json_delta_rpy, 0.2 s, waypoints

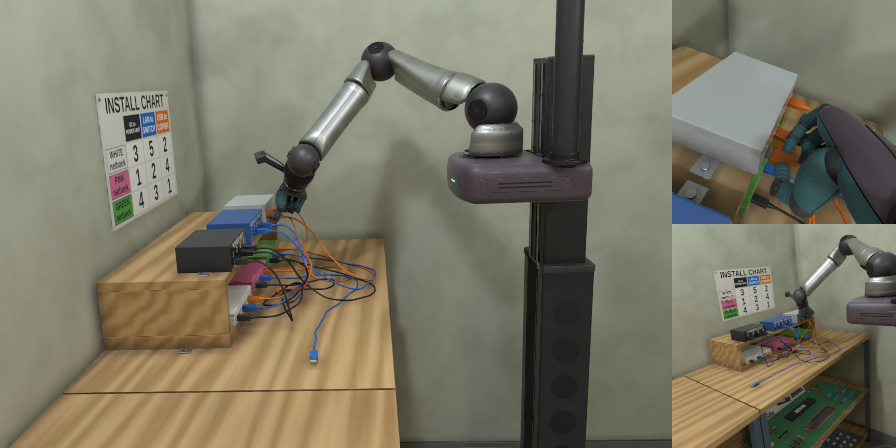R 590 -169 147, 41 -9 -91, -1 -100 10, 4, tips 17 34 107, 18 60 108, 7 45 63, -10 43 56, -22 41 51. Base. Camera 341 1432 496, 5 -97 -22, -100 -5 -5

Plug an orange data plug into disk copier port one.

{"arm": {"position": {"x": 8.2, "y": 0.8, "z": 0.9}, "rotation": {"roll": -0.5, "pitch": -0.5, "yaw": -2.5}, "grip": 0.00, "thumb": {"thumb_x": 5.7, "thumb_y": 30.0, "thumb_z": -22.9}, "index": {"index_x": 7.2, "index_y": -28.8, "index_z": -23.4}, "middle": {"middle_x": 0.0, "middle_y": 0.0, "middle_z": 0.1}, "ring": {"ring_x": -0.1, "ring_y": 0.1, "ring_z": -0.1}, "little": {"little_x": 0.4, "little_y": 0.0, "little_z": 0.1}}, "base": {"forward": 0.2, "left": 0.0, "turn_left": 0.0}}
